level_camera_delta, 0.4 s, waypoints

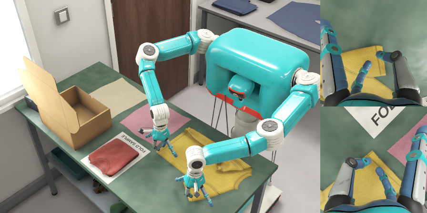R -31 1226 1162, -1 100 0, 69 0 73, 17, tips 0 -15 123, 92 0 112, 0 15 123, -92 0 112. L 103 1225 900, 0 100 0, -70 0 -72, 17, tips 0 16 123, 91 0 113, 0 -15 123, -92 0 112. Base. Camera 1257, -2 64 76, 100 3 0

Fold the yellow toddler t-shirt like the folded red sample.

R500515499500501500499t500500500i504500496m500500500r496500496 L499515498500500500501t500500500i503500497m500500500r496500497 B500500500
